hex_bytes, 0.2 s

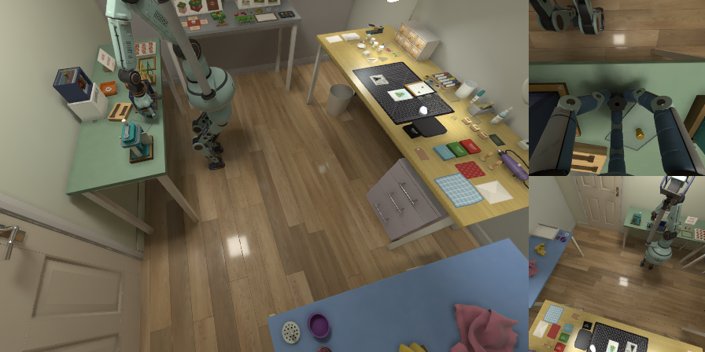R -664 907 959, -1 100 -1, -26 -1 -96, 22, tips 0 -19 146, 17 9 146, -17 10 146. Base. Camera 1760, 1 86 51, 100 -1 0

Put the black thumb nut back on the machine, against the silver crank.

8017FF7F0800800800F2B800800800800800800800800800800800800
